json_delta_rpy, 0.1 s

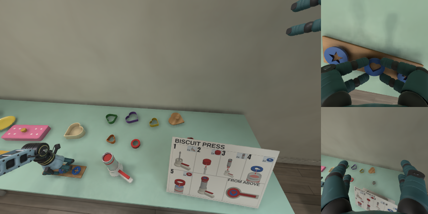R 402 -299 683, 83 23 -50, 22 -97 -9, 112, tips 19 -66 131, 19 66 131, -19 66 131, -19 -66 131. L 370 524 11, -1 0 -100, 19 -98 0, 20, tips 19 18 109, 19 -18 109, -19 -19 109, -19 18 109. Base. Head 0 45. Camera 134 0 731, 71 0 -71, 0 -100 0

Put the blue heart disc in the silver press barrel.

{"right": {"position": {"x": 0.2, "y": 0.3, "z": 0.0}}, "left": {"position": {"x": -0.2, "y": 0.2, "z": 8.6}, "grip": 0.04}}
